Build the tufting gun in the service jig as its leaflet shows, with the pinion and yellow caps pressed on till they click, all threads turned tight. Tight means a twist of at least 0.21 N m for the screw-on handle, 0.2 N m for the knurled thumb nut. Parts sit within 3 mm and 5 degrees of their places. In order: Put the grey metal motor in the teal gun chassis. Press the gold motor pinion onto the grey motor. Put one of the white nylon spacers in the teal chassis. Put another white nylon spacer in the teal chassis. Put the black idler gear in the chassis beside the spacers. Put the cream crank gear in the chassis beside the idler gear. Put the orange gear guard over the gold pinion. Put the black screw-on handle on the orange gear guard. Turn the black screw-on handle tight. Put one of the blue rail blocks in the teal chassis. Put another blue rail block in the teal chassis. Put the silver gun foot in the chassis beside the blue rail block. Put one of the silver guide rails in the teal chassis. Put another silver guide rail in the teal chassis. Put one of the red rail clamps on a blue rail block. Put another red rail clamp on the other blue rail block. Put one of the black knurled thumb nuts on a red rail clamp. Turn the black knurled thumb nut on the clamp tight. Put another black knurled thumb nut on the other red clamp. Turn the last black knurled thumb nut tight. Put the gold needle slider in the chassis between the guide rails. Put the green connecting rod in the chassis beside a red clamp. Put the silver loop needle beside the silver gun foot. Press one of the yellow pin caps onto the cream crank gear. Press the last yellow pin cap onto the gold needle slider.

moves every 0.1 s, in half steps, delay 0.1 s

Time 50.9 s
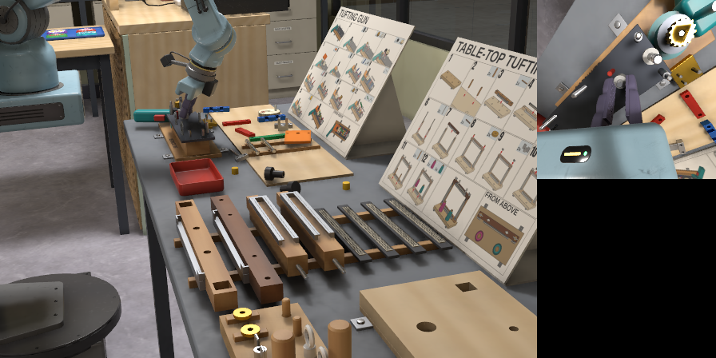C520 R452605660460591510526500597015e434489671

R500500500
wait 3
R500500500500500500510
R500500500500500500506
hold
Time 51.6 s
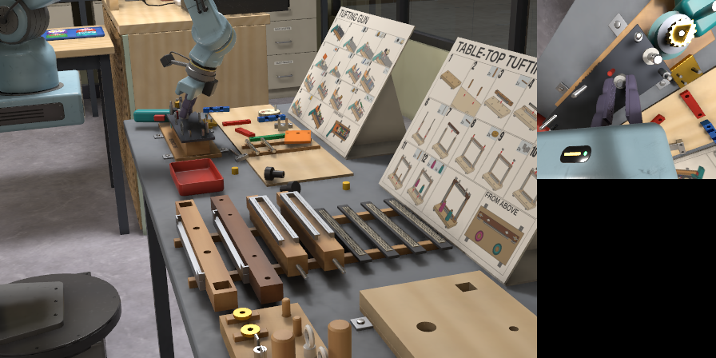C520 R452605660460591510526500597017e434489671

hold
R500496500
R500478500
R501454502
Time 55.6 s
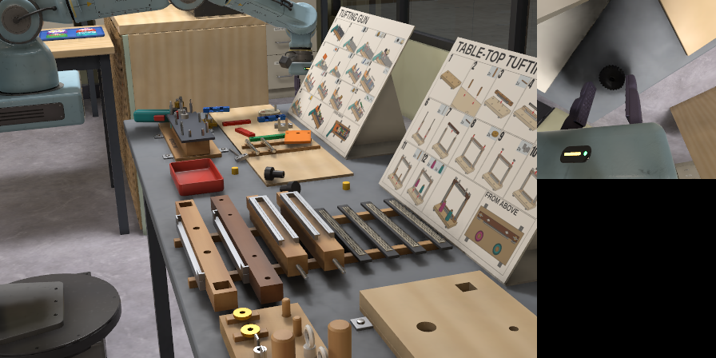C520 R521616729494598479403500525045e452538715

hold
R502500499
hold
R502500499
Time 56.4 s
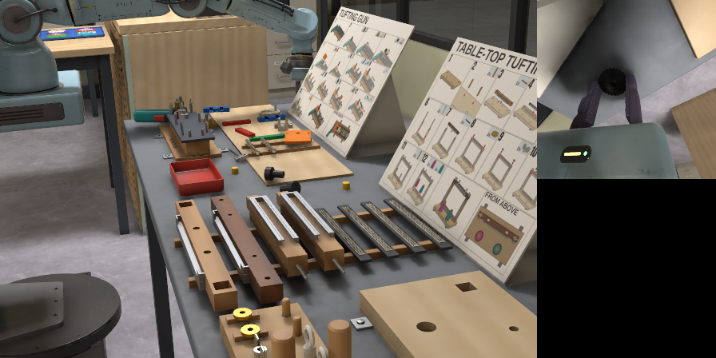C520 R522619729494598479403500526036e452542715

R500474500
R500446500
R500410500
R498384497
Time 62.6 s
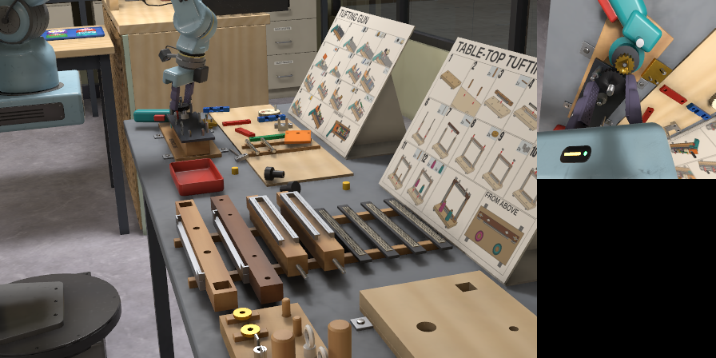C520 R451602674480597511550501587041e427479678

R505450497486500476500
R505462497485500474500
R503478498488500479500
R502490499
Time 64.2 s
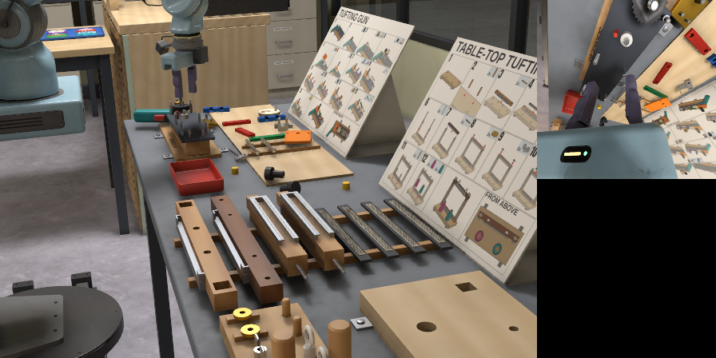C520 R458591650499600500550501587041e422468661

B500437501
B500434500
B499433500
B499431501
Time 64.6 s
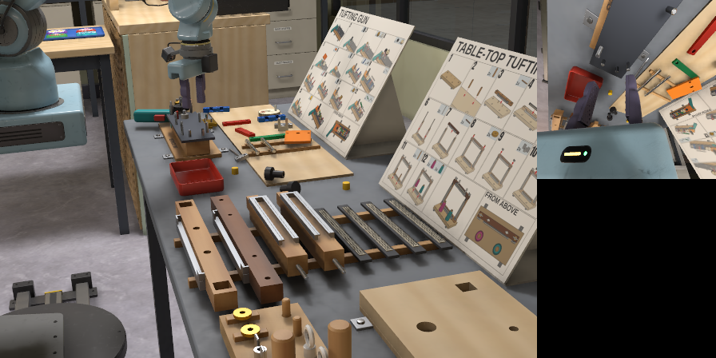C520 R466591624499600500550500587041e429468635

B500432501
B500433501
B500436500
B500440500
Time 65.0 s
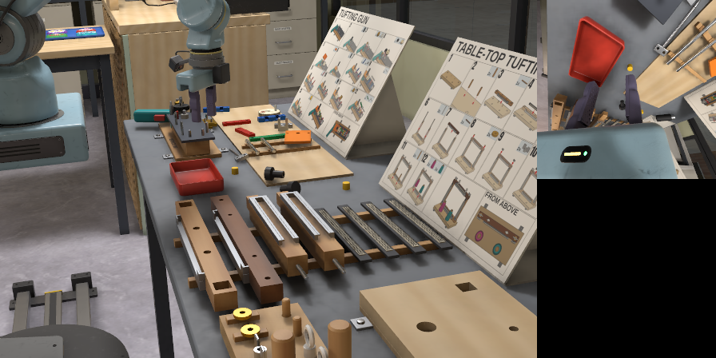C520 R473591595499600500549500587041e437468606

B499445501
B499449501
B500455500
B500462500
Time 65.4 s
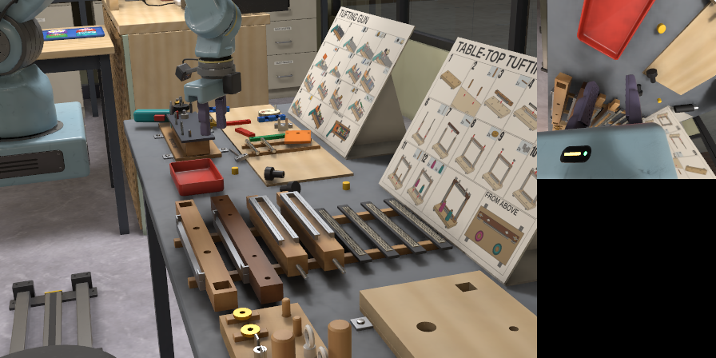C520 R480591571499600500549500587041e444468582

B500470500
B500477500
B500485500
B500493501
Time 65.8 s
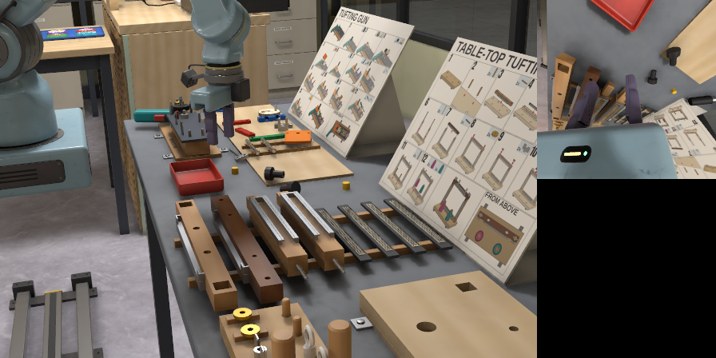C520 R484591558499600500549500587041e447468568

hold
hold
hold
hold
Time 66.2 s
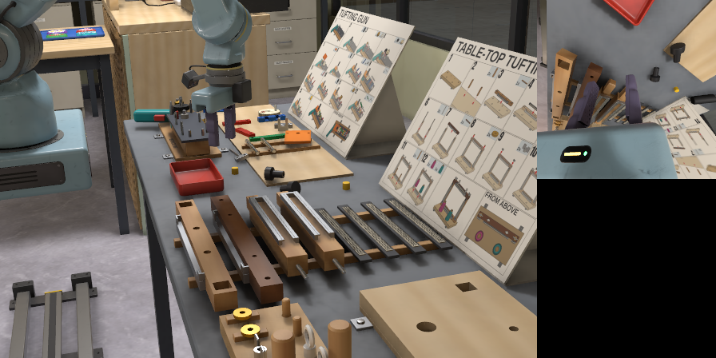C520 R484591556499600500549500587041e448468567

R501502523500492500523
R504504553500484500500
R506508588500474500500
R505512610500466500500
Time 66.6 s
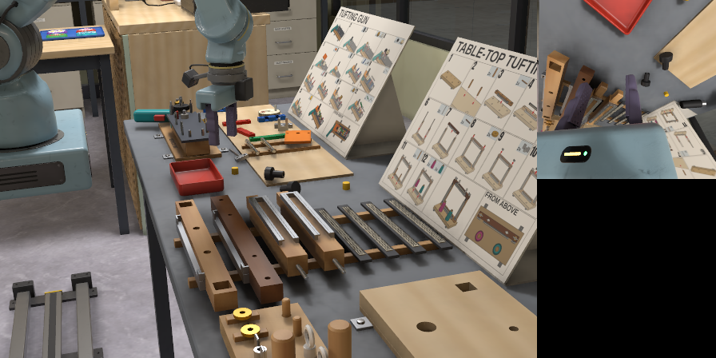C520 R485592564499600500542500591058e448468570

R506512622500462500500
R508512625500462500500
R509512627500462500500
R509512627500462500500
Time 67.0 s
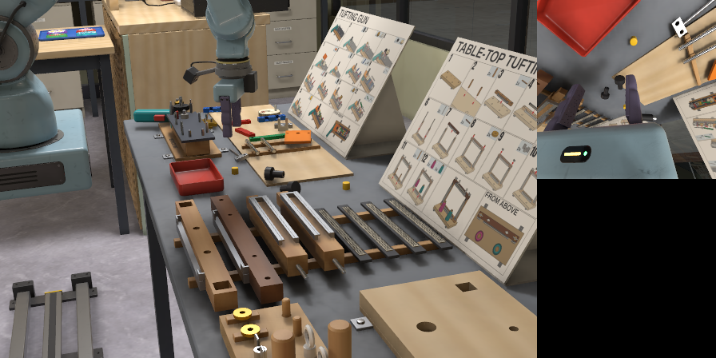C520 R486594590499600500515501599064e450470584

R507510624500462500500
R507510624502460499500
R505512625502462499500
R507512624500462500500
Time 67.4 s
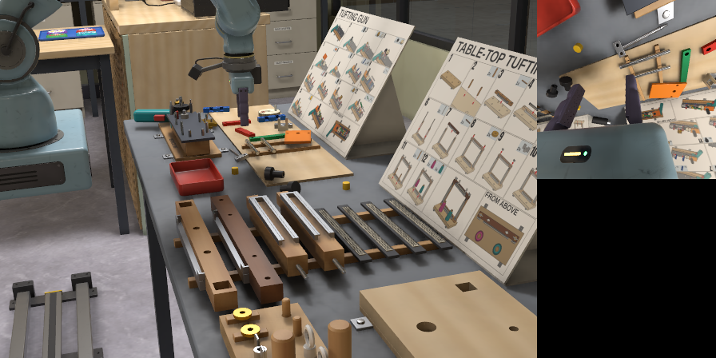C520 R487596614499600499489501599064e450475600

R508512625500462500500
R507512624500462500500
R507510624500462500500
R507510624502462499500
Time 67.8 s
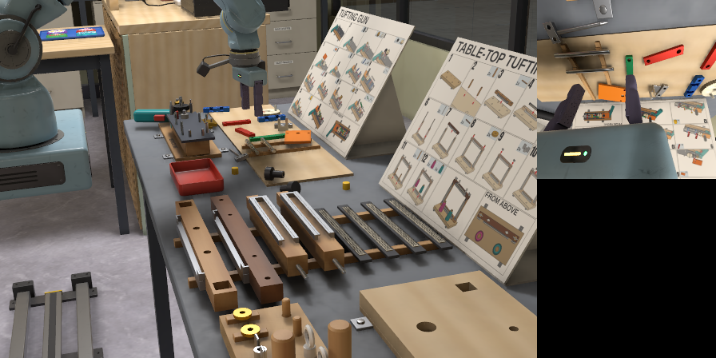C520 R489599641499600499461501592064e450482614

R508512625502460499500
R508512623500462500500
R508512623500462500500
R507512624502462499500
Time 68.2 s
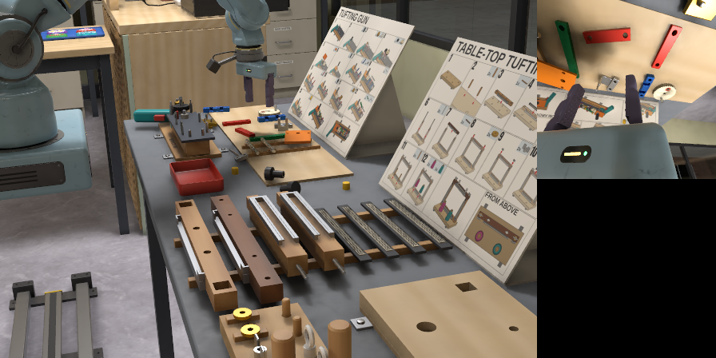C520 R491602671499600499433501574064e451493627

R506512619502464499500
R508510611502466499500
R507514585502474499500
R503518558502482499500
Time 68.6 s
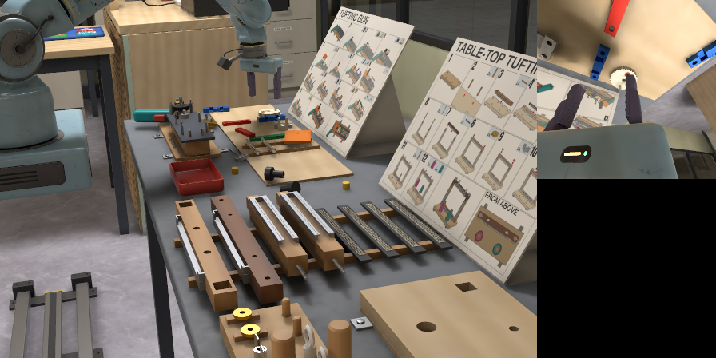C520 R492604694500600499417500556064e451509639

R501520530500490500500
R502516511
R503510501
hold
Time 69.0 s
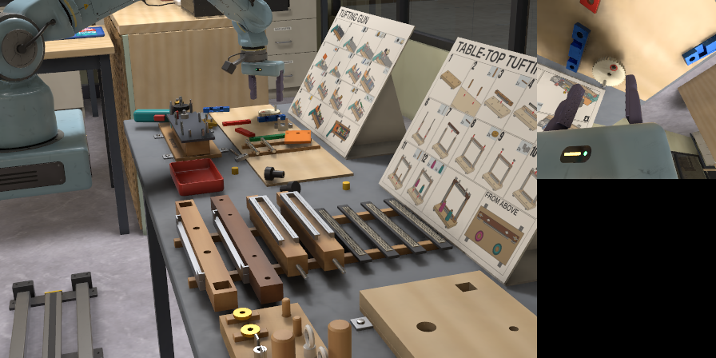C520 R492608702500600499412500548064e451519644

hold
hold
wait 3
R506516508
R510532515500498500500
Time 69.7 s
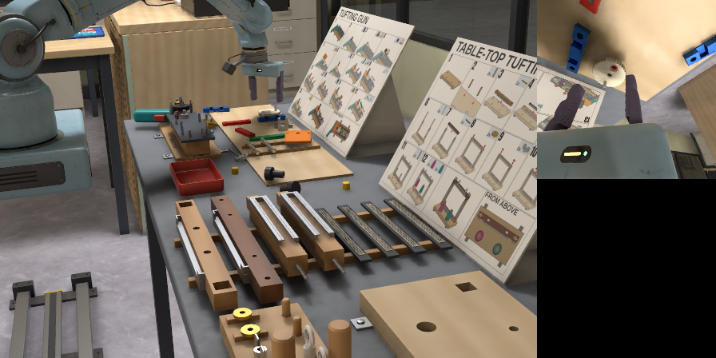C520 R493609702500600499412500548064e451519644

R506544513
R502542503500500500484
R502528499
R504510499
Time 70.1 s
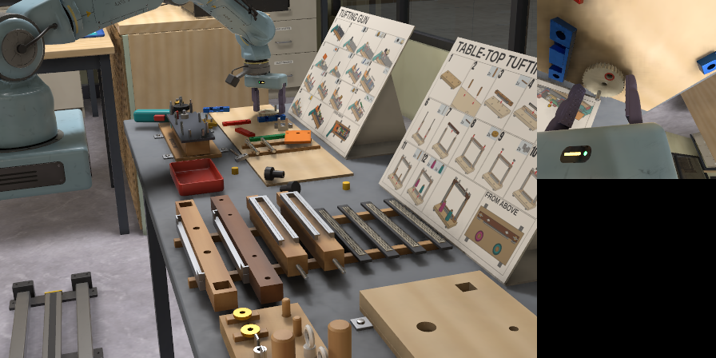C520 R494617704500600499412500548058e452527646

hold
R502502499
R502500499500500500493
hold
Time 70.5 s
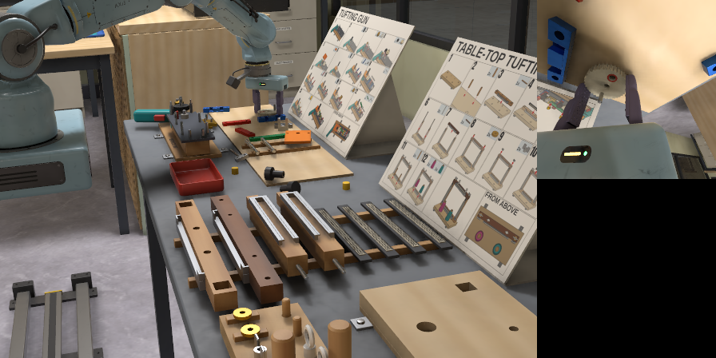C520 R494618704500600499412501548053e452529646

R500500500501500502504
hold
hold
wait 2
R500480500
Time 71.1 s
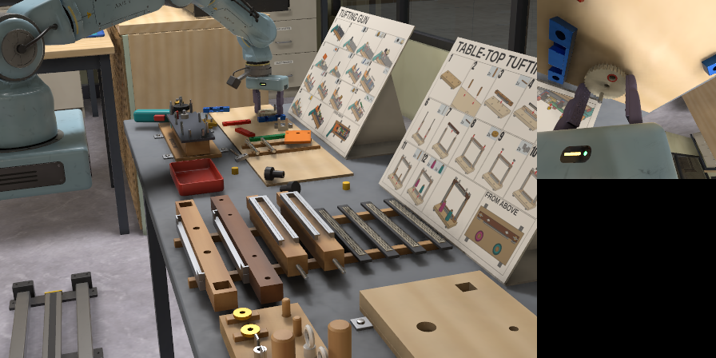C520 R495618704499600499412500548053e452529646

R499454498
R494420495
R488402489
R465412470
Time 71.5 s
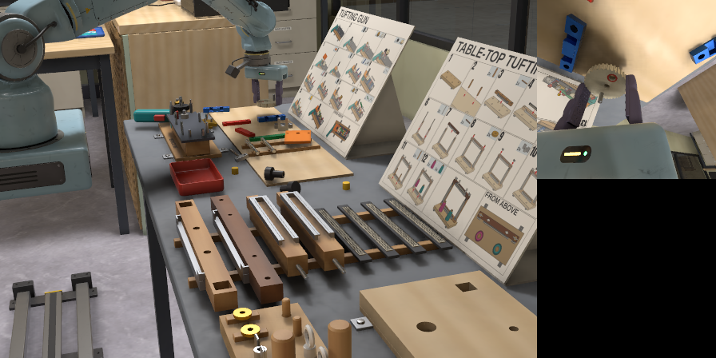C520 R494608704499600499412500548053e451521644

R446438452
R432464440
R422484432
R417498428500502500500
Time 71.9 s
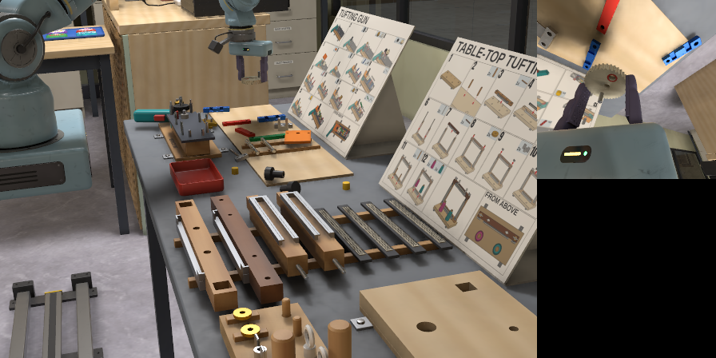C520 R483594694499600500412500548053e445498637

R413500426
R412500424
R410500421
R414502423498502501500
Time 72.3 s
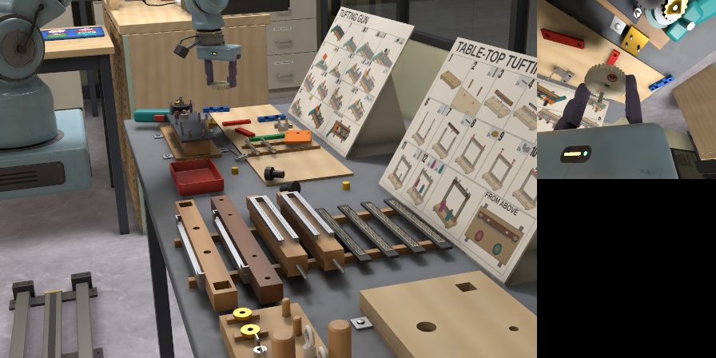C520 R467593680500600500413500549053e437482630

R418504430
R436516445
R463532467
R484536487
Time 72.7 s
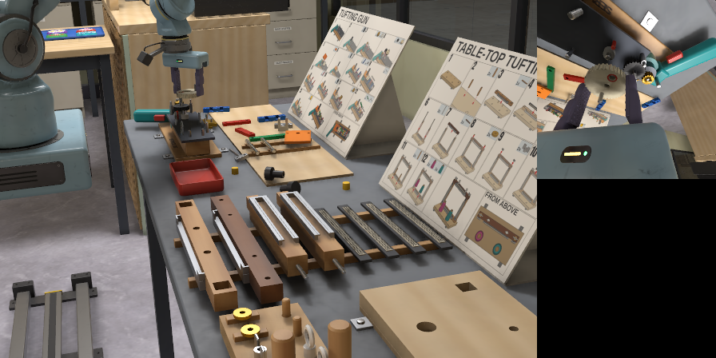C520 R448594663500600500413500550053e429473625

R495526496
R499512498
hold
hold
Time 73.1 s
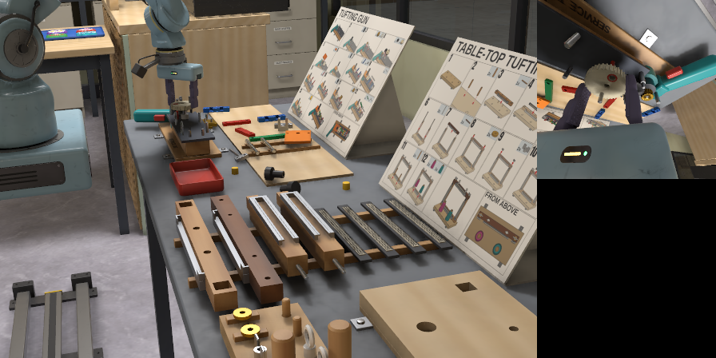C520 R446600661499600499413500550053e430476628

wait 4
R500502500
R503504498
R506506498501502497500
R504508499
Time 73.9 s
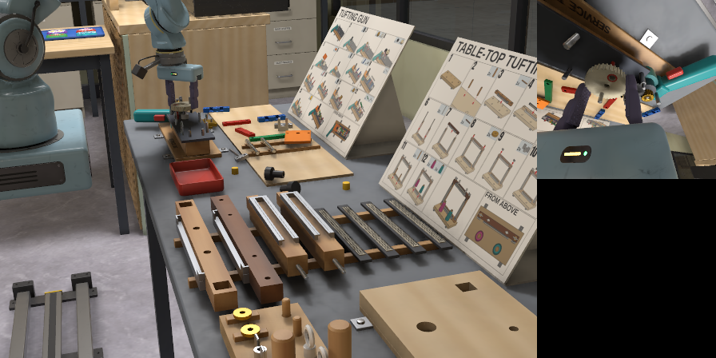C520 R446600661499600499413500550053e430476628

R500510500
R499512498
R500514500
R500514500
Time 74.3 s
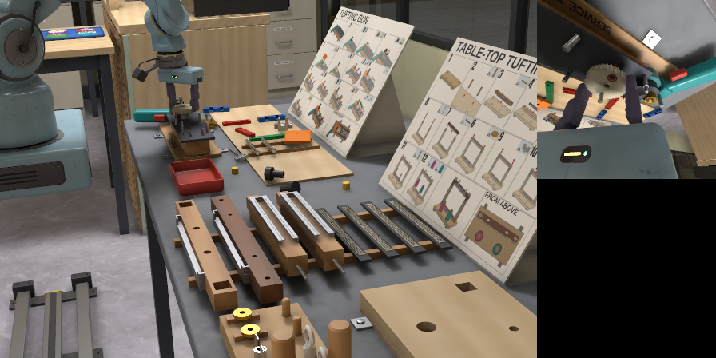C520 R446602661500600500414501550053e430477629

R500508500
hold
hold
R500500500500500500500
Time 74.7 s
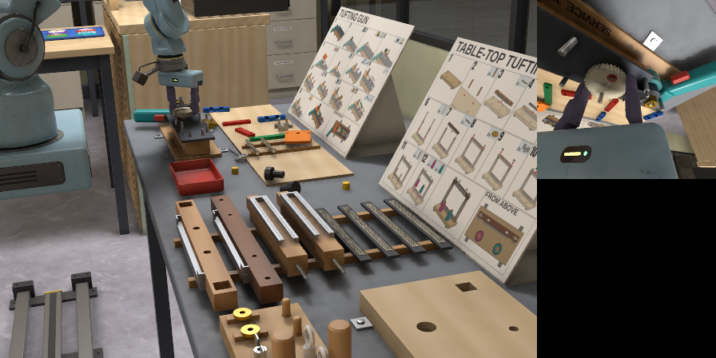C520 R446604661501600499414501550053e430478631

hold
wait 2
R500500500500500500510
R500500500500500500506
hold
